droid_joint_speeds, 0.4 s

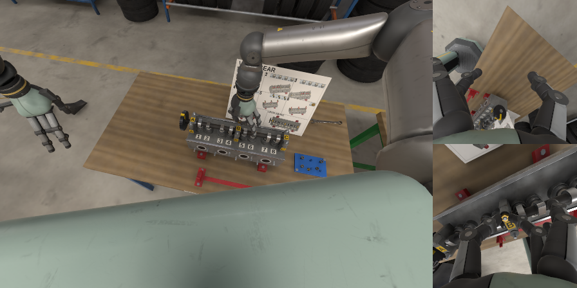R joints 94 32 -110 104 -72 -1 -70, 496 -157 200, -1 -1 -100, -64 -77 1, 9, tips 0 -14 145, 23 79 145, 0 13 146, -23 81 144. L joints 124 65 -130 100 -80 12 -50, 491 452 316, 0 1 -100, 99 17 0, 83, tips 0 52 145, 23 -102 130, 0 -49 146, -23 -102 129. Torso joints 857. Base. Camera 117 -7 783, 44 -6 -90, -13 -99 0

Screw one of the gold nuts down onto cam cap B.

[0.04, 0.00, -0.02, 0.01, 0.01, 0.03, 1.95, 1.00, 0.000, 0.000, 0.000, 0.000, 0.000, 0.000, 0.000, 0.000, 0.000, 0.000, 0.000, 0.000, 0.02, 0.00, 0.00, 0.00, -0.02, 0.01, 0.00, 0.33, 0.000, 0.000, 0.000, 0.000, 0.000, 0.000, 0.000, 0.000, 0.000, 0.000, 0.000, 0.000, -0.009, 0.000, 0.000, 0.000]
